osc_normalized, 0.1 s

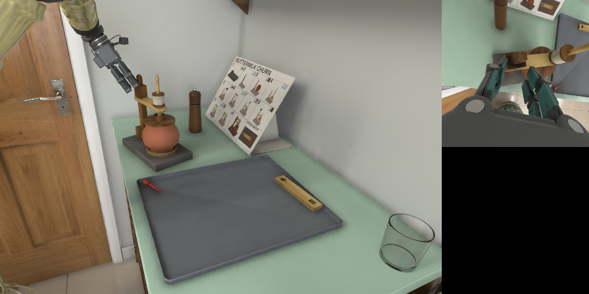R 708 -54 251, 42 -27 -87, -46 -89 6, 41. Base. Camera 234 -982 521, 63 62 -46, 71 -70 3

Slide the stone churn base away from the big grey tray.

[0.006, -0.140, -0.023, 0.034, 0.062, -0.077, 0.30, 0.000, 0.000, 0.000]
